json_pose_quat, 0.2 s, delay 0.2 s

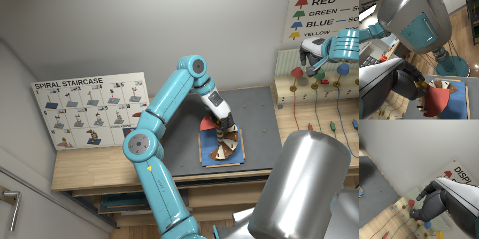R 500 -212 1142, 0 0 -100, 100 0 0, 16, tips 15 25 124, 15 69 125, 7 44 74. L 479 70 1006, -1 0 -100, 84 54 -1, 16, tips 15 -31 124, 24 -62 125, 6 -62 125. Base. Camera -28 191 1953, 51 0 -86, -24 -96 -14
{"right": {"position": [0.500, -0.212, 1.142], "rotation": [0.001, -0.709, -0.706, -0.001], "gripper": 0.016, "thumb": [0.015, 0.025, 0.124], "index": [0.015, 0.069, 0.125], "middle": [0.007, 0.044, 0.074]}, "left": {"position": [0.479, 0.070, 1.006], "rotation": [0.005, -0.478, -0.878, 0.002], "gripper": 0.016, "thumb": [0.015, -0.031, 0.124], "index": [0.024, -0.062, 0.125], "middle": [0.006, -0.062, 0.125]}, "base": [0.000, 0.000, 0.000]}

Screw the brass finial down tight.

{"right": {"thumb": [0.016, 0.025, 0.124], "index": [0.015, 0.068, 0.125], "middle": [0.007, 0.043, 0.074]}, "left": {"position": [0.481, 0.069, 1.005], "rotation": [0.001, -0.134, -0.991, -0.006], "gripper": 0.020, "thumb": [0.015, -0.029, 0.125], "index": [0.024, -0.064, 0.125], "middle": [0.006, -0.065, 0.125]}}
